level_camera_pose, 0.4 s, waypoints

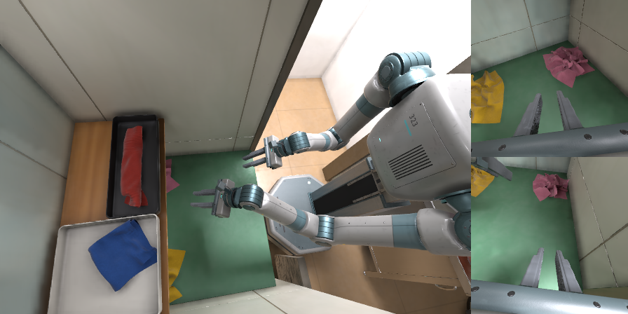R 157 939 391, -66 75 -4, -5 0 100, 26. L -50 904 210, -72 68 11, 16 0 99, 33. Base. Camera 1850, 11 91 40, 99 -12 0
R539735348434575496495500600026 L487726303428568511516500599033 B500500500

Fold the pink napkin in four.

L473748319431571516522500598033
